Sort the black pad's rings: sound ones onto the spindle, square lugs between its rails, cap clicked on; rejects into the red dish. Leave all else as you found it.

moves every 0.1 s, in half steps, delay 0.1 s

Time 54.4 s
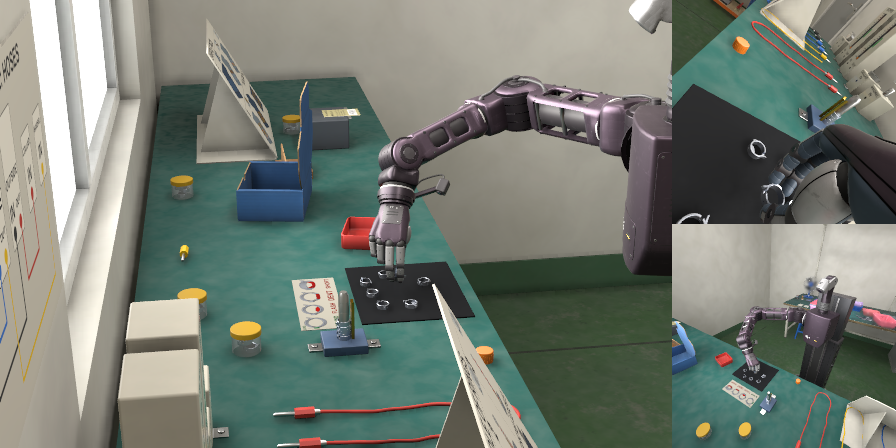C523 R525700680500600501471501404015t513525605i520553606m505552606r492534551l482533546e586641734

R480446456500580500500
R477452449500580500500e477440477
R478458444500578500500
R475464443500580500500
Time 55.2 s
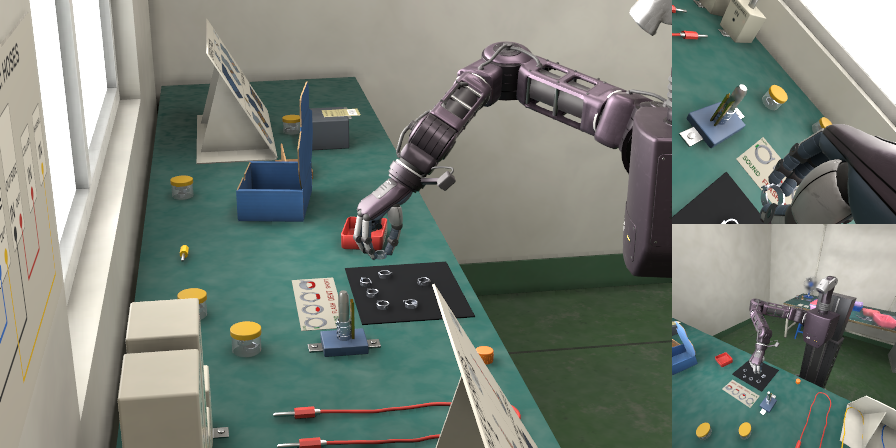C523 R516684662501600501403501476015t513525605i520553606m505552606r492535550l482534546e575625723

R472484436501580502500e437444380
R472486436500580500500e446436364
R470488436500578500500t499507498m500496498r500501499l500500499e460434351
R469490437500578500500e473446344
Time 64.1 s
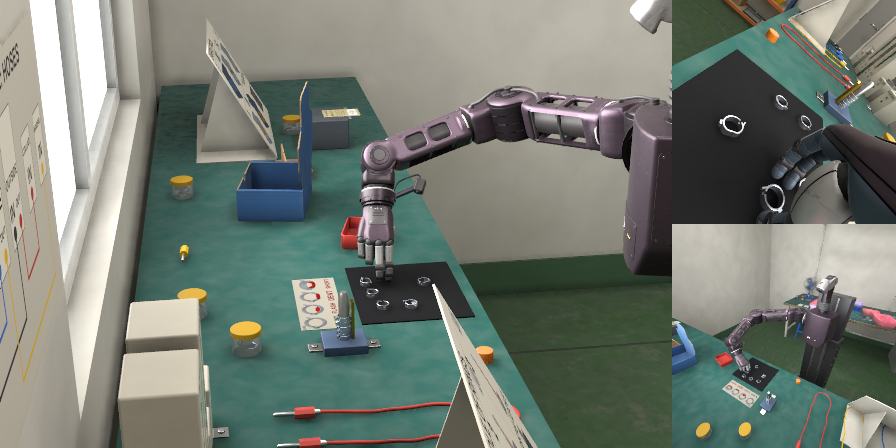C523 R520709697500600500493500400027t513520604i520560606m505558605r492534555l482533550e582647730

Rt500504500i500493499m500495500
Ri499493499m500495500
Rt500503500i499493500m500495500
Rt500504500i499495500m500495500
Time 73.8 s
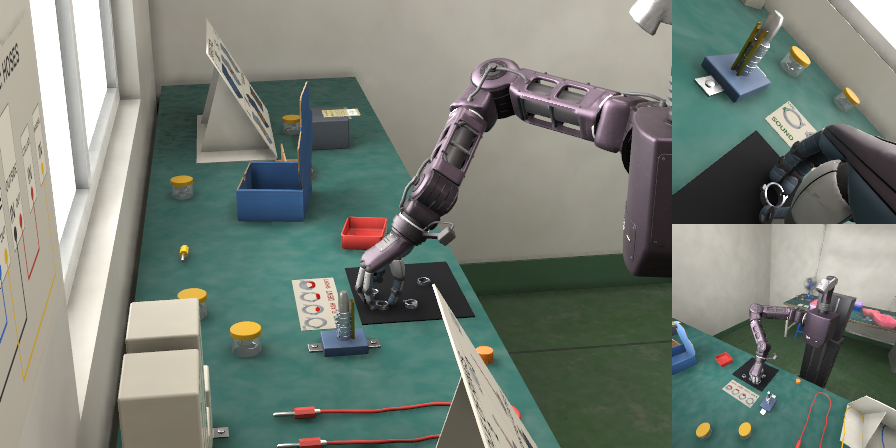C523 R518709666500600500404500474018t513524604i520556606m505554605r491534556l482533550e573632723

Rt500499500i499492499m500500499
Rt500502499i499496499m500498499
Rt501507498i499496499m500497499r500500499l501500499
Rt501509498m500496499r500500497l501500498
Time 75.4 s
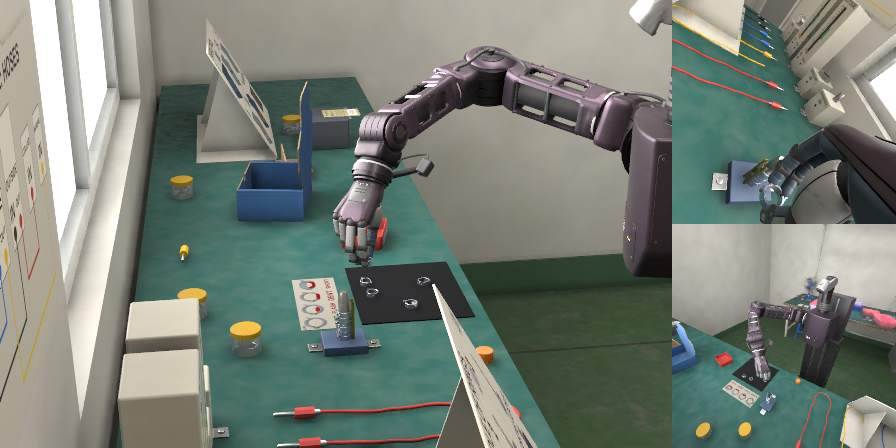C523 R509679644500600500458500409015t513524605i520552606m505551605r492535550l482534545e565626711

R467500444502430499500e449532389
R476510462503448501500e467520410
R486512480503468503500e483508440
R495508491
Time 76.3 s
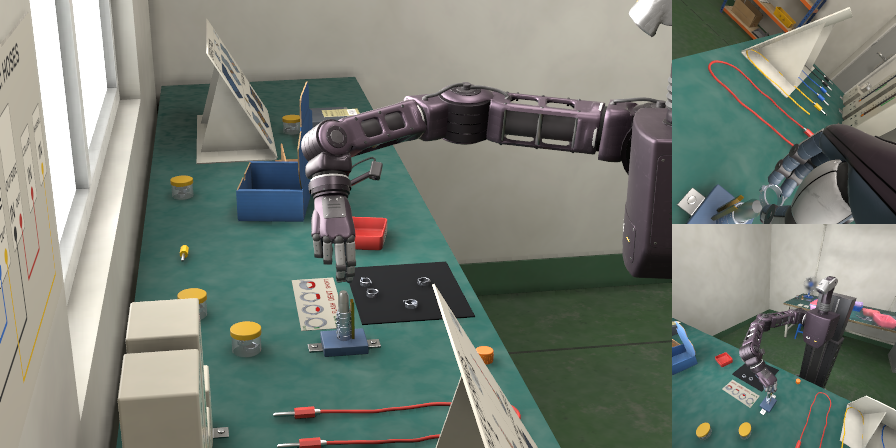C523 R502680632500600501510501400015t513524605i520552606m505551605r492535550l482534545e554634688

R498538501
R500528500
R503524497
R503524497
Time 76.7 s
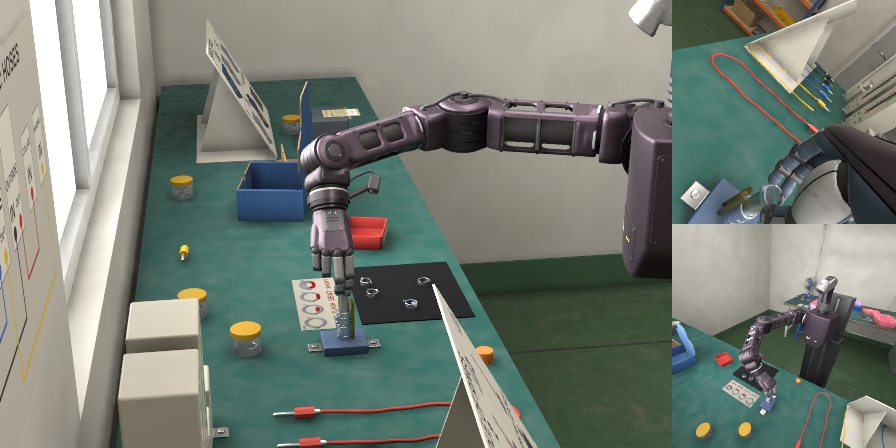C523 R501686632500600500510500400015t513524604i520552606m505551605r492535550l482534545e553638688

R501526497
R501524497
R501522497
R501518497
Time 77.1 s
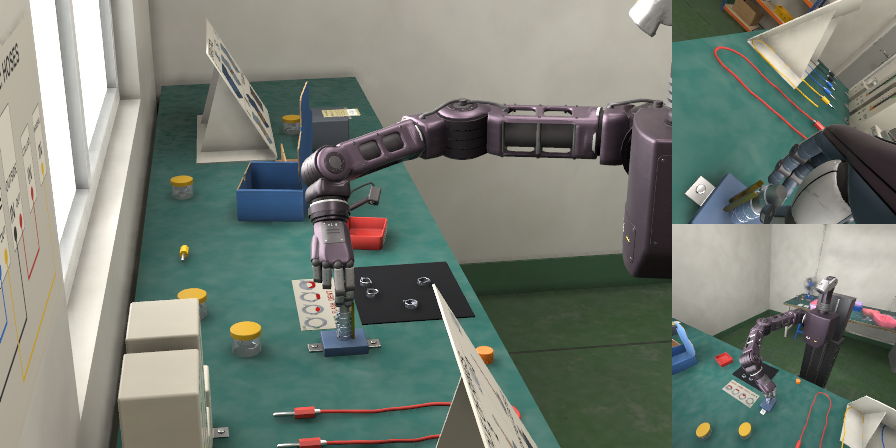C523 R501691632500600500510500400015t513524605i520552606m505551605r492535550l482534545e553641688

R501510497
hold
hold
R502500499t500505499i500498499
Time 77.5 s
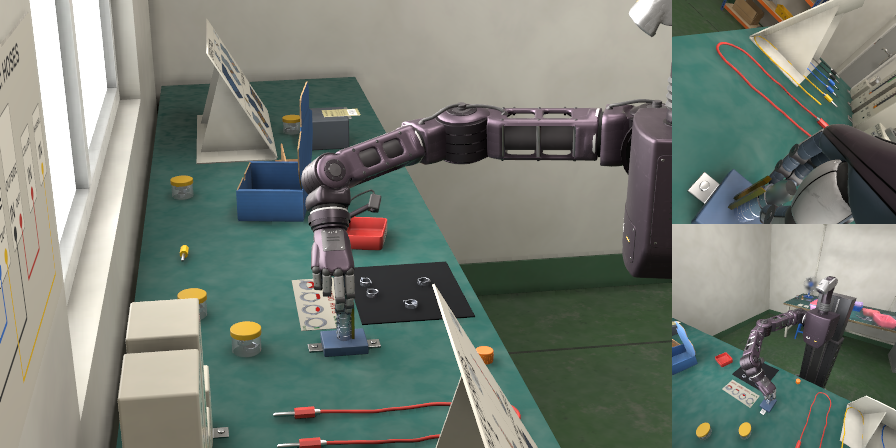C523 R501693632500600500510500400015t513524605i520552606m505551605r492535550l482534545e553642687

Rt500502500i500499500m500499500
Rt500499500i500501500m500501500
R501498497t500497500i500503500m500503500
Rt500495500i499505500m500505500
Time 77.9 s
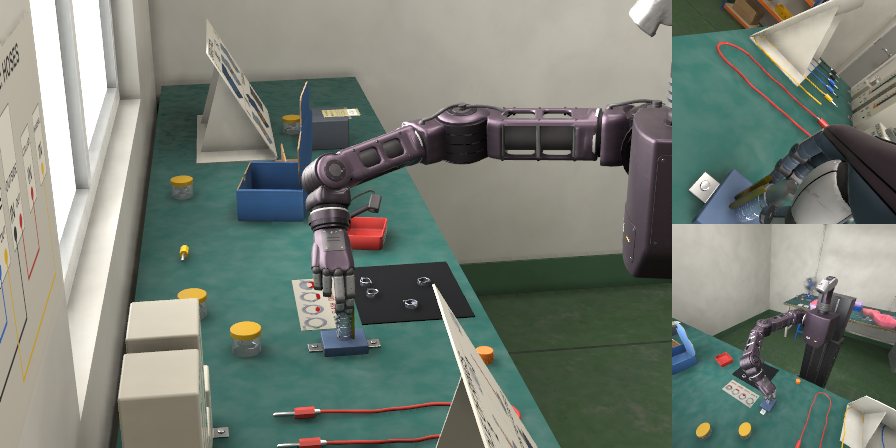C523 R501693632500600500510500400017t512523605i520553606m505551606r492535550l482534545e553642688

Rt500493500i499509500m500509500r500500502l500499502
Rt500497500i500506500m500507500r500500503l500499503
Ri500503499r500500503l500499503
Rr500500503l501500503
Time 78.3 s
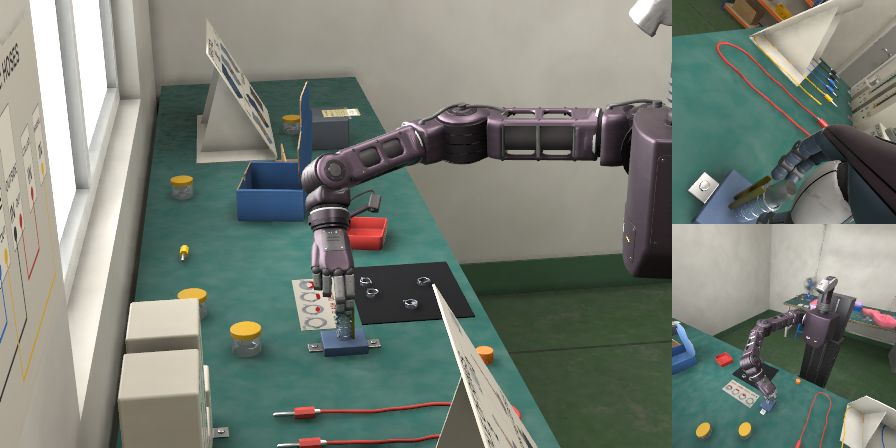C523 R501693632500600500510500400030t512517605i520560606m505559606r492535551l482533547e553642687

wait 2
Rr500500501l500500501
R501496497
R501480497r500499501
R503458501500502500500
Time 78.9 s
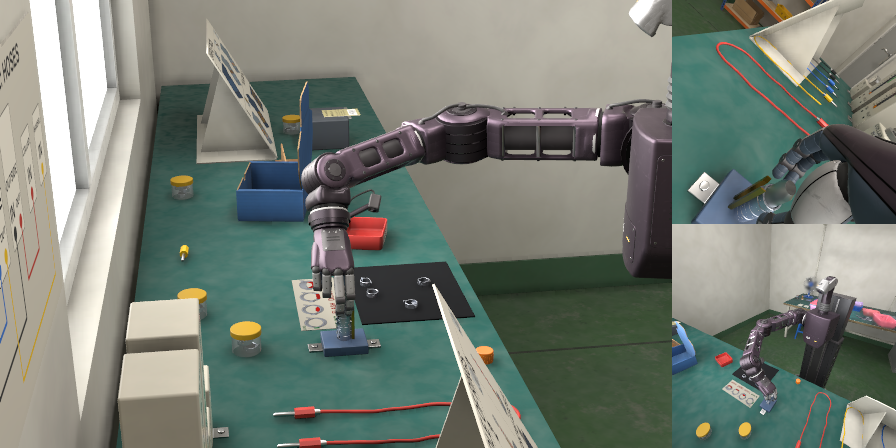C523 R501693632500600500510500400030t512518605i520561605m505560605r492535555l482533550e553642687

R509434512500516500500e508452533
R517426528502532499500e521440563
R522446549502552499500e537438591
R528476566502566499500
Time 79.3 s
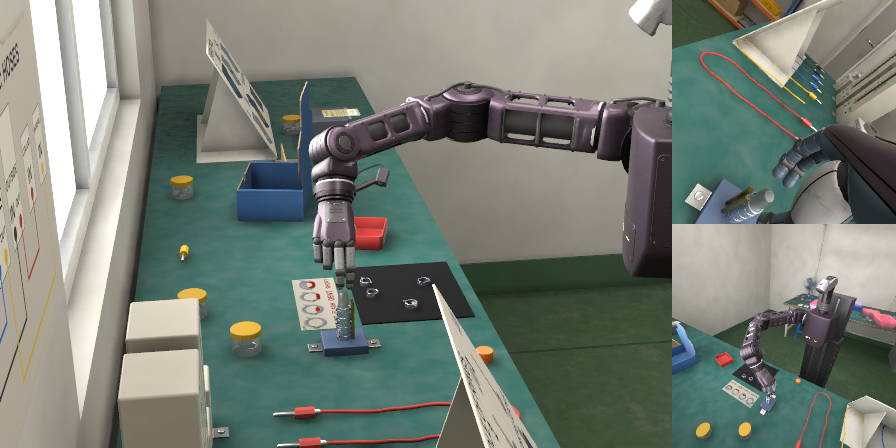C523 R503681636500600501496501400030t512518605i520561605m505561605r492534555l482533550e555635693

R532504576500576500500
R533514578500578500500
R531524580500578500500e561442567
R531532585499578498500e556448554
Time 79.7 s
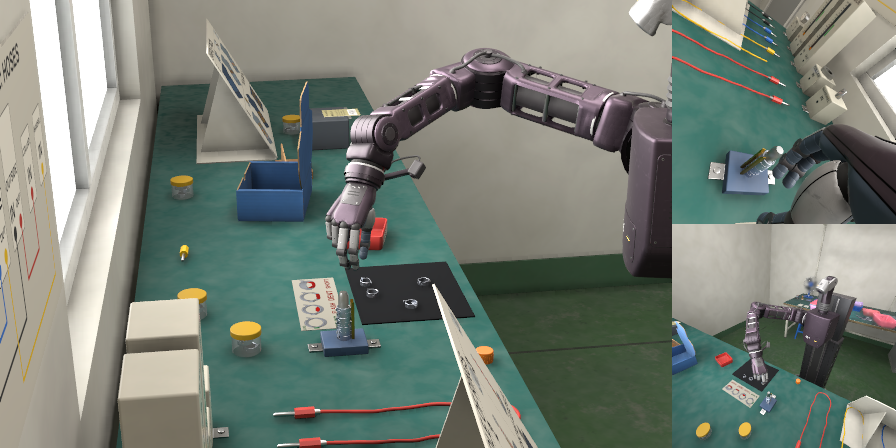C523 R508682650500600501449501414030t512518605i520561605m505561605r492534555l482533550e566625712

R531540591499580498500e554478555
R530548593499578498500e548514557
R523562594500580500500e541540553
R517568583499576503500e530550542
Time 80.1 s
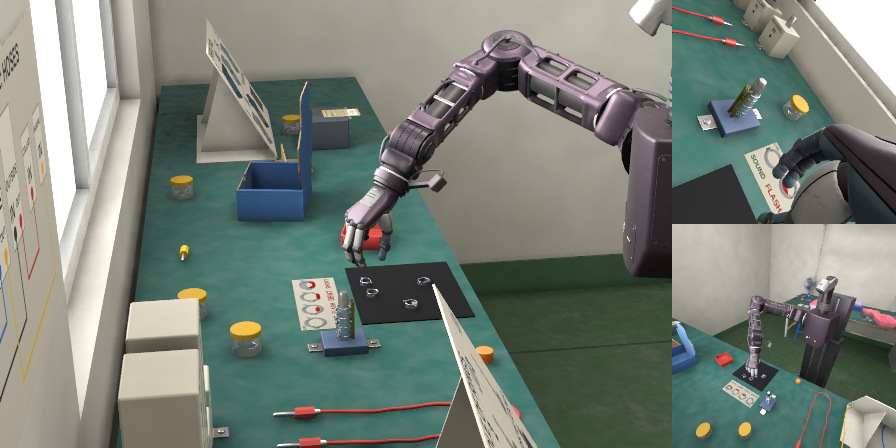C523 R514690668501600500413501451030t512518605i520561605m505561605r492534555l482533550e576620723

R510566558499560503500e516548526
R505554530501540502500
R501532508
hold
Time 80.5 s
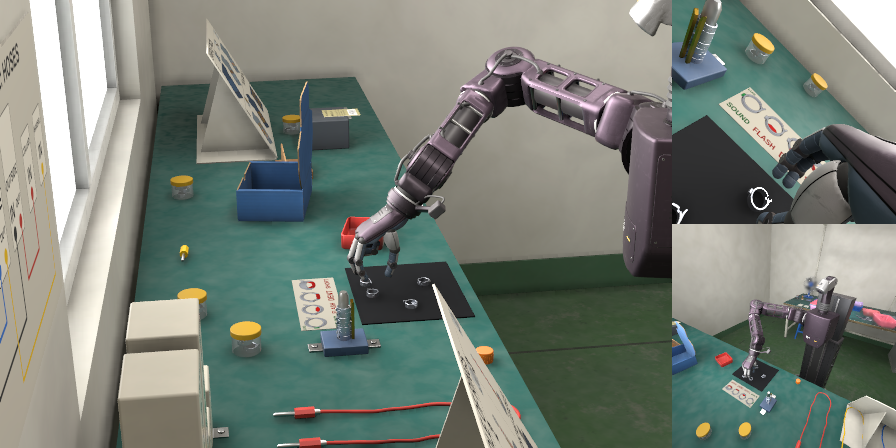C523 R516702679500600500401500484030t512518605i520561605m505561605r492534555l482533550e580629729

R501500497501502502500
hold
R501498497500500500500
R497506497500500500500
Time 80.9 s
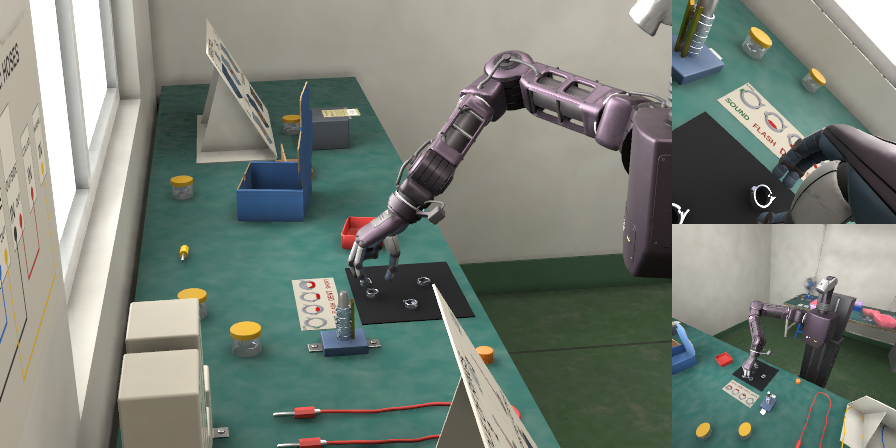C523 R516703679500600500401500486030t512518605i520561605m505561605r492534555l482533550e580630729

R490518495500504500500
R490530495
R494532496
R499524498
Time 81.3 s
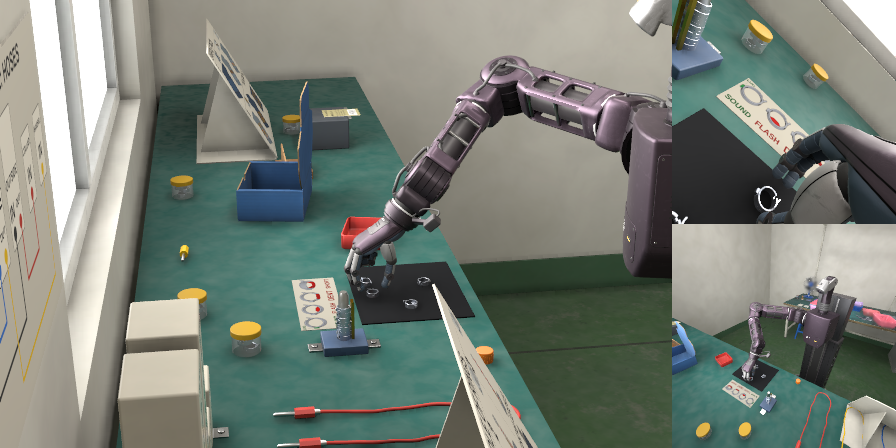C523 R514707678500600500401500488030t512518605i520561605m505561605r492534555l482533550e578632728

R501512497
R502504499500502500500
hold
hold
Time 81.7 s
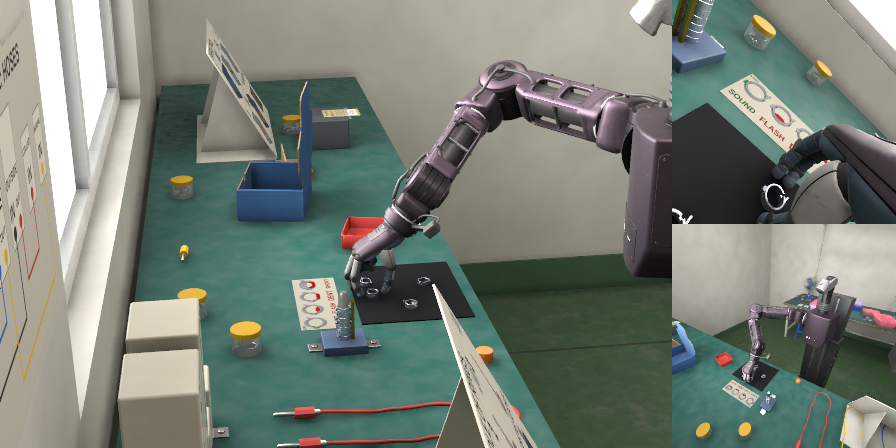C523 R514709678500600500401500488030t512518605i520561605m505561605r492534555l482533550e577635727

R502502499t501506500i500496500m500495500
hold
Ri500495500m500495500
R499502498t501507500i500495500m500495500
Rt500507499i500495500m500495500
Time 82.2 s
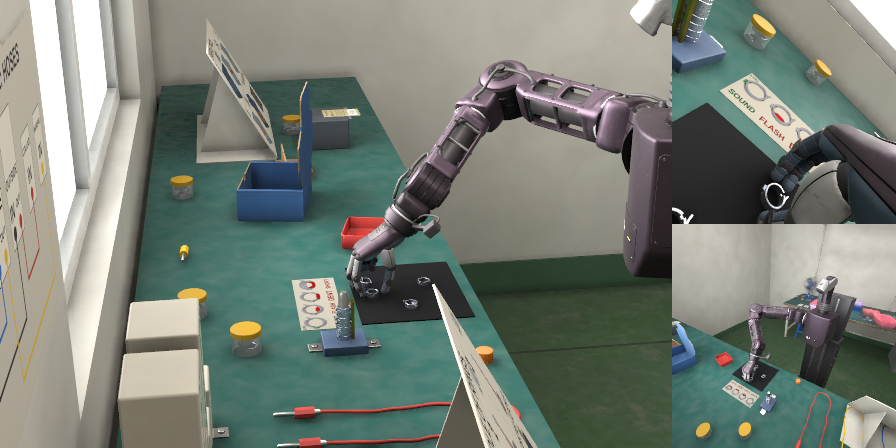C523 R515709678500600500401500488025t512519605i520557605m505556605r492534555l482533550e577635727

Rt501508499i500495500m500495500
Rt501509499i500495500m500494500
R500502500t501503500i500495500m500494500
Rt501506499i500499500m500498499
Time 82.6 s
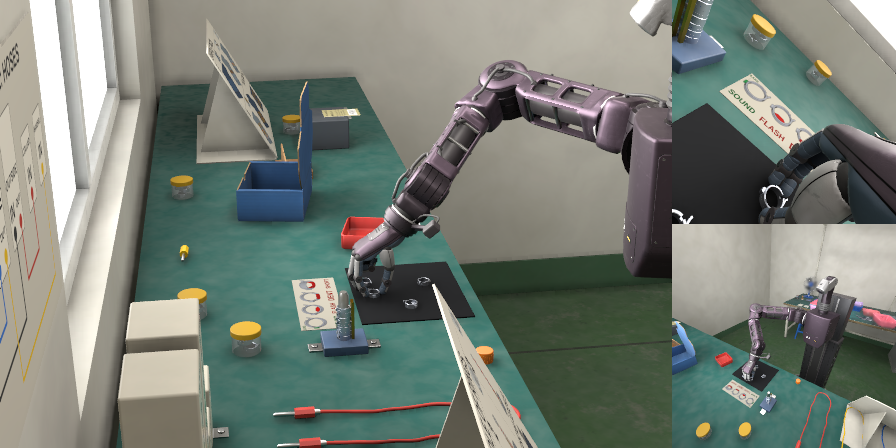C523 R515709678500600500401500488017t512522605i520552606m505551606r492534555l482533550e577634727

Rt501509497i499498499m500498498r500500498l500500498
hold
R502494499t501512498i499496499m500496499r500500497
R500478500i500495499m500495499l501500498
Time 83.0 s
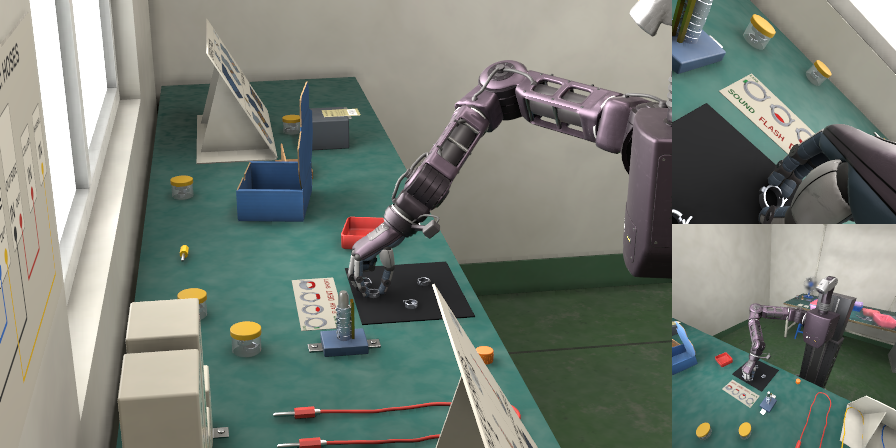C523 R514709678500600500401500488016t512523605i520551606m506550605r492534554l482533549e577635727

R499448496500486500500
R498418490502460499500t500509498i499494498m499494498r500500498l501500498e521452511
R496400476502440499500t500508498m499495498
R487394458500430500500r500501499l500501499
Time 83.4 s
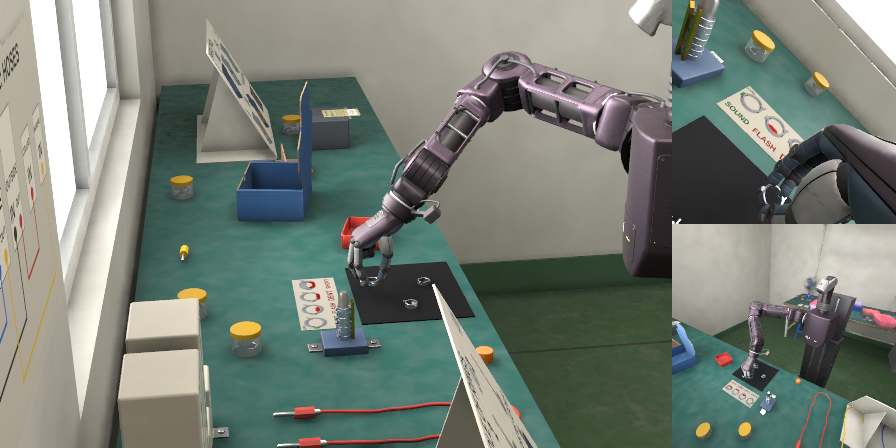C523 R514700678501600500402501478015t512524605i520551606m506550606r492534552l483533547e579629728

R478404434500426500500t501509498r500501499
R473422410500424500500i500496499
R475446396500424500500t501510497
R476464394500426500500l500500499
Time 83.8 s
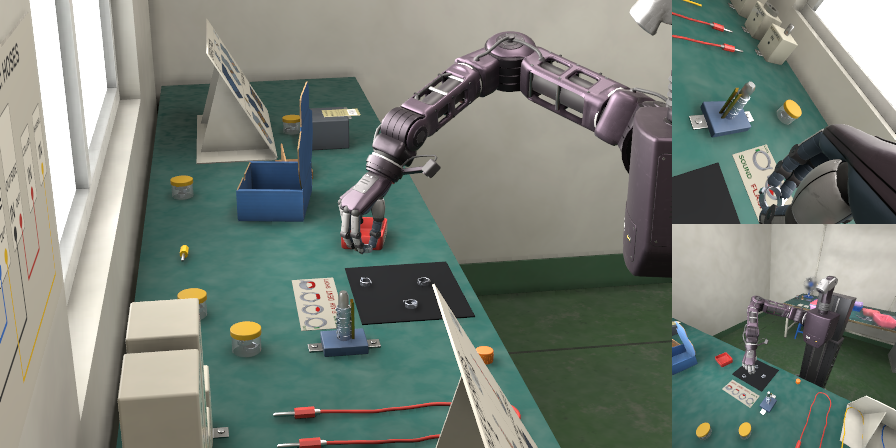C523 R510682667500600501423501436015t512523605i520551606m505550606r492534550l482534546e576621723

R479480397500426500500
R482490402500424500500t501510498i499495499
R482498411498424501500
R483504417498426501500e445536396
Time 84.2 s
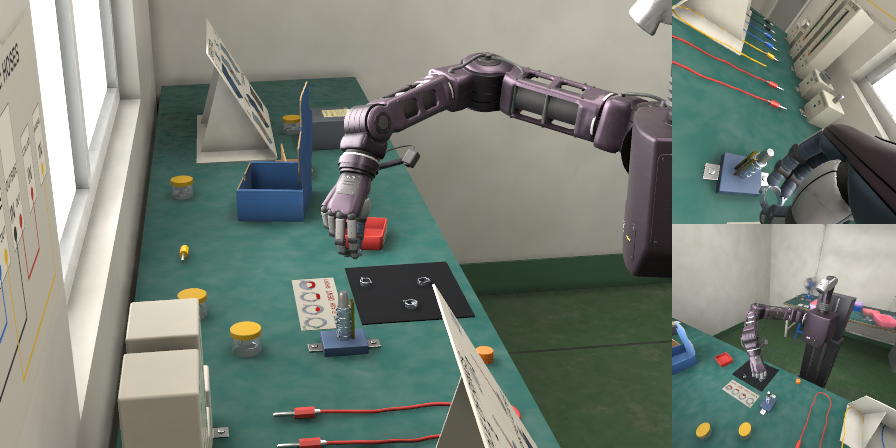C523 R506677647500600501463501407015t512524605i521551606m505550606r492535550l482534545e563628710

R485510429498436501500e456522397
R488514445501452502500
R494514466501472502500
hold
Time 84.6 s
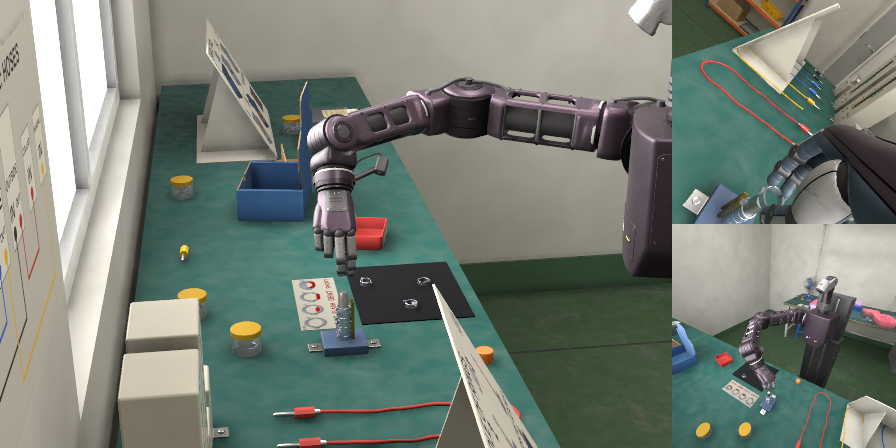C523 R502679633500600500505500400015t512523605i521551606m505550606r492535550l482534545e554633691

hold
hold
hold
R497516499
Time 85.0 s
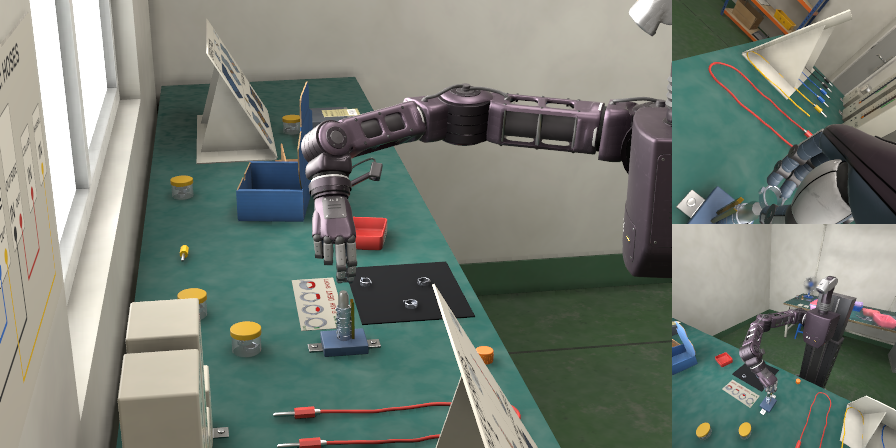C523 R502680632500600500510500401015t512523605i521551606m505550606r492535550l482534545e553634688

R497532499i498494498r500501499
R497536499
R499528498
R501524497
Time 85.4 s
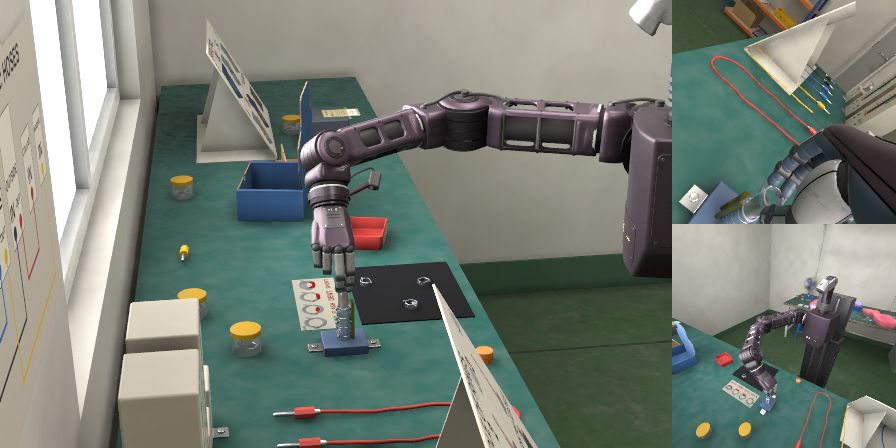C523 R501685632500600500510500401015t512523605i520551606m505550606r492535549l482534545e553637687

R504524499
R502524499
R501522497
R501514497
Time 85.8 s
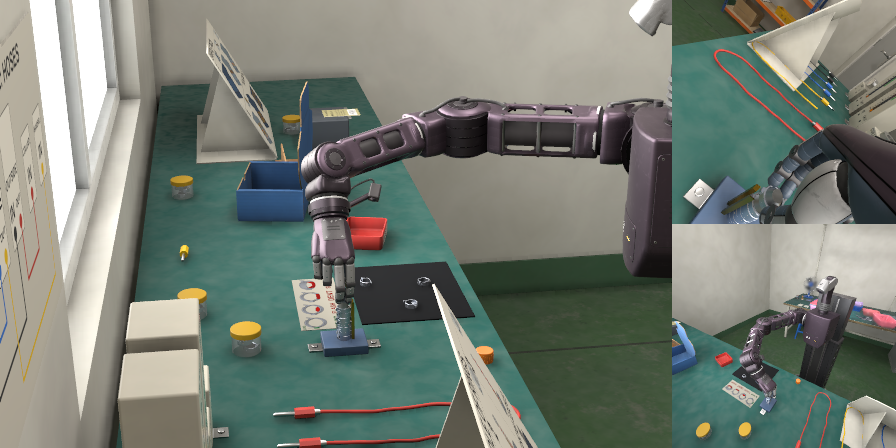C523 R501689632500600500510500401015t512523605i520551606m505550606r492535549l482534545e553640687

hold
hold
R501500497
hold
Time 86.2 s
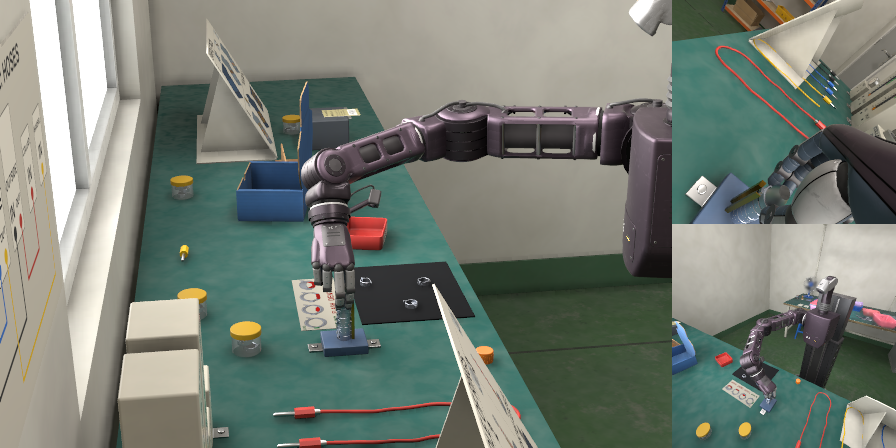C523 R501691632500600500510500401015t512523605i520551606m505550606r492535549l482534545e553641687

hold
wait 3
Rt500505499i500497499m500498499
Rt500501500i500499500m500499500
Rt500498500i500502500m500502500
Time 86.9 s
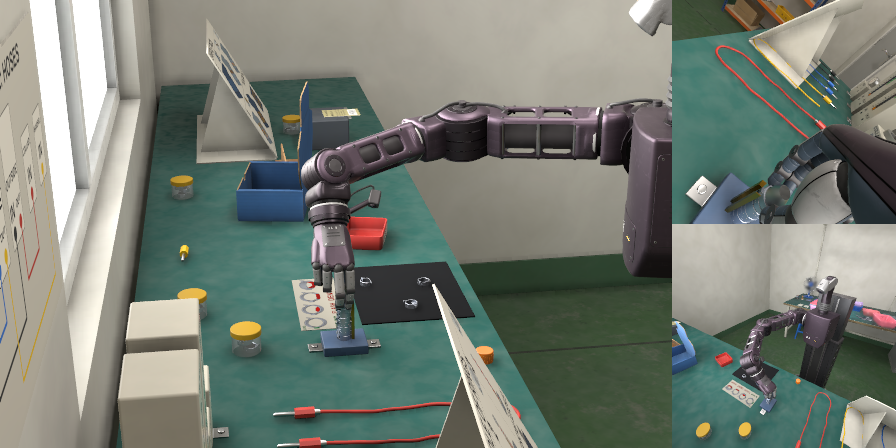C523 R501691632500600500510500401015t512523605i520551606m505550606r492535549l482534545e553641687

Rt500496500i500505500m500505500
Rt500491499i500512499m500512499r500500501l500500501
R501498497t501489499i500514499m500515499r500499504l500500502
Rt501494499i500510499m500511499l500500503
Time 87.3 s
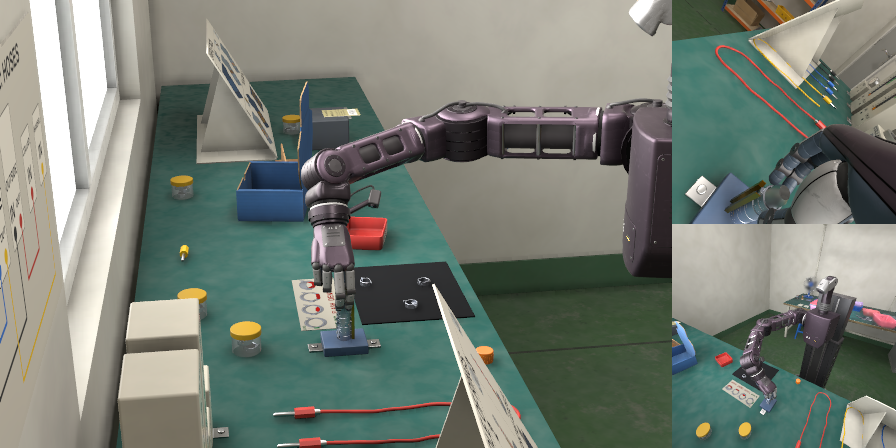C523 R501691632500600500510500401024t512519605i520556606m505555606r492535549l482534545e553641687

Rm500505500r500499504
Rt500501500i500501500
Rt500501500l500500501
Rt500501500r500500501l500500501
hold
R501490497l500499502
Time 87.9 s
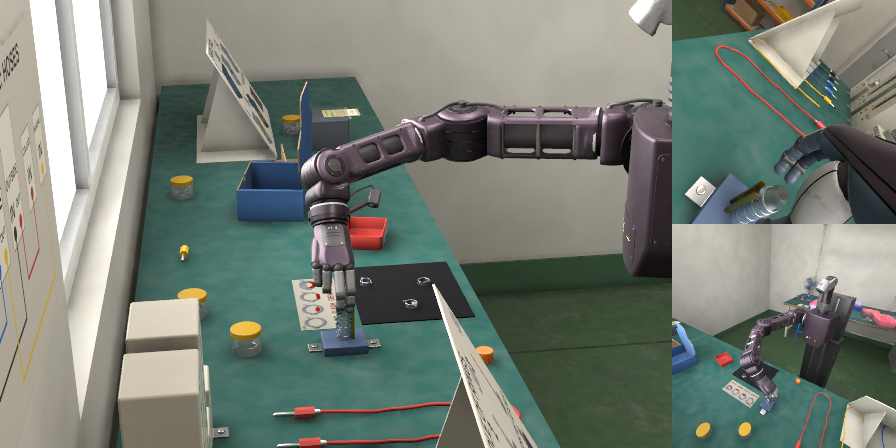C523 R501691632500600500510500401040t513513604i520566605m505565605r492534555l482534548e553641687

R501472497
R517456494e506468517
R546452487e512456540
R580466481500502500500
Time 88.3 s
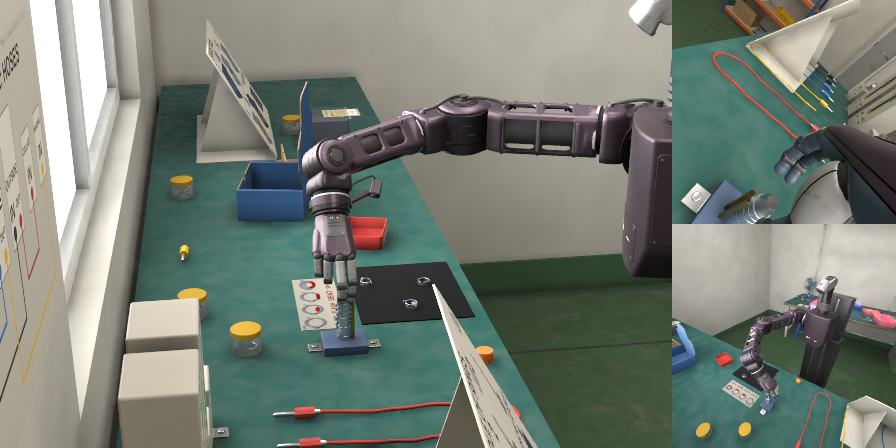C523 R503686631500600500510500400040t513513604i520565605m505565605r492534555l482533550e553639688

R604490475500504500500
R618510472500504500500
R619524471500504500500e521480546
R619530470499506498500e519474536
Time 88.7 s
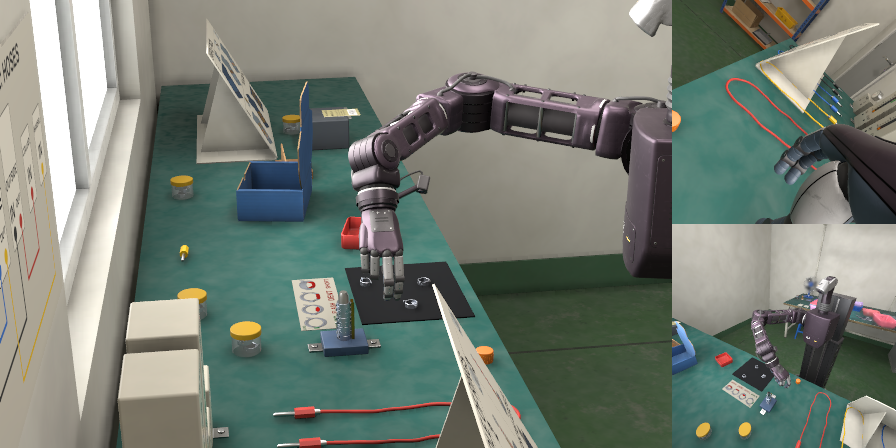C523 R522684627499600501508501400040t513513604i520565605m505565605r492534555l482533550e558632700

R617536470499506498500e513472519
R615544471e506476506
R609554473500504500500
R591556475
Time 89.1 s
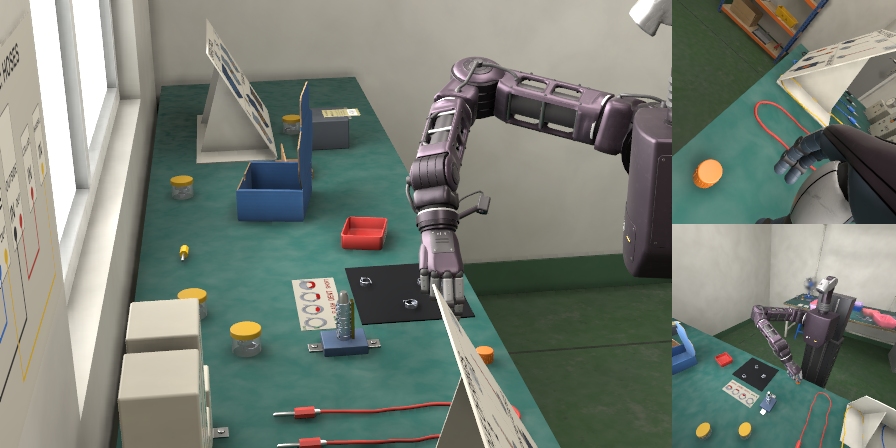C523 R544692621499600501504501400040t513513604i520565605m505565605r492534555l482533550e560627704

R562554484499504498500
R533540490
R513522495e495506491
Re498496494
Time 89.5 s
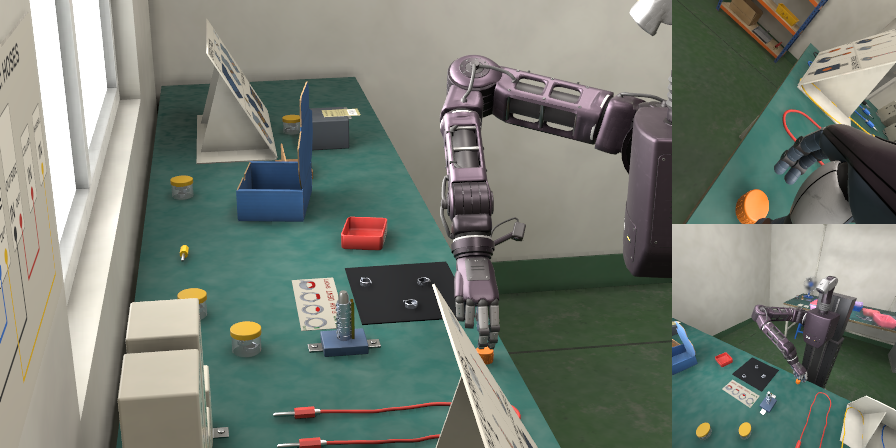C523 R555701619500600500502500400040t513513604i520565605m505565605r492534555l482533550e559626700

hold
hold
R501512502
R501526504
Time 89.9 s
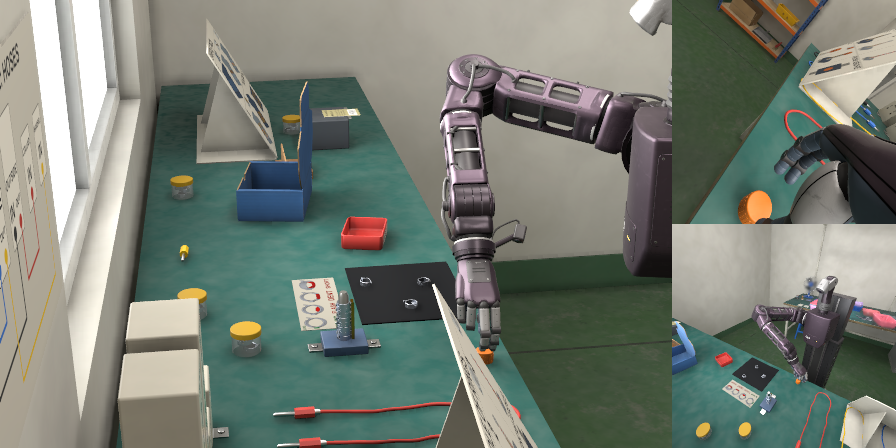C523 R555702618500600500502500400040t513513604i520565605m505565605r492534555l482533550e558625699

R501536504
R503534501
R502522499
R501510497
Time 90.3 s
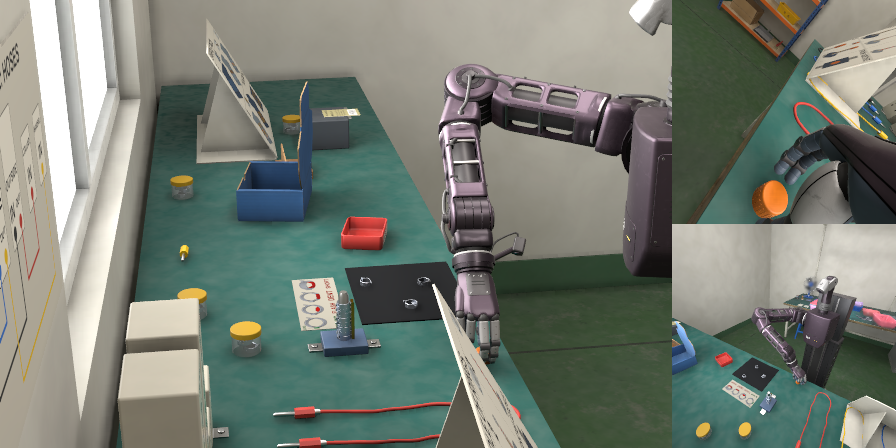C523 R555708619500600500502500400040t513513604i520565605m505565605r492534555l482533550e558629699

hold
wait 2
Rt500505500i500495500m500495500
hold
Rt500505500m500495500
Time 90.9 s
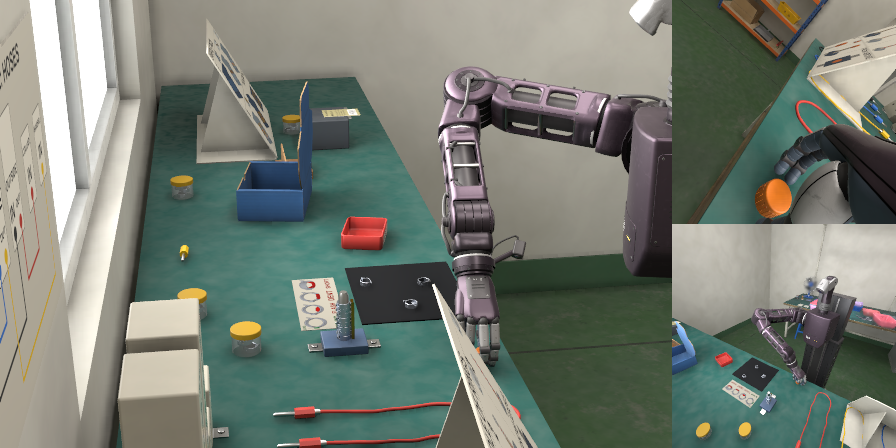C523 R555708619500600500502500400038t513514604i520565605m505564605r492534555l482533550e557630699

Rt500504500i500496500m500495500
Rt500504500i500496500m500495500
Rt500504500i500496500m500495500
Rt500504500i500496500m500495500
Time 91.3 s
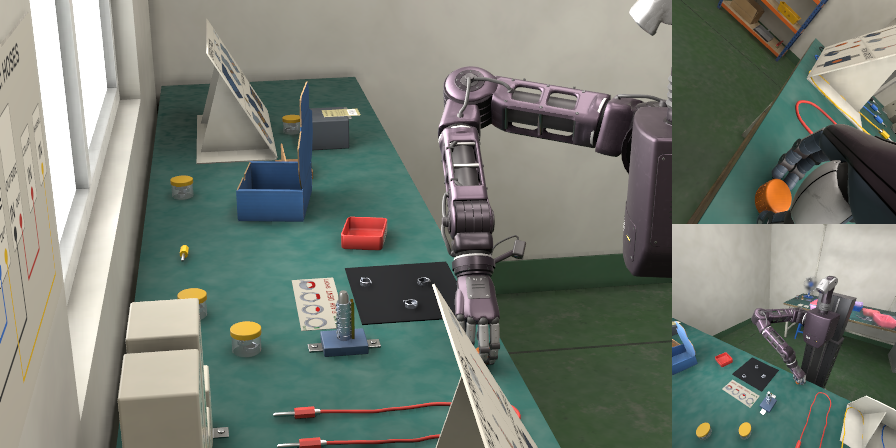C523 R555708619500600500502500400026t513520605i520559605m505558605r492534555l482533550e557630699

Rt500505500i500496500m500495500
Rt500499500i500496500m500500499
Rt500505499i500499500m500498499
Rt501512497i499496499m500495498r500500498l501500498
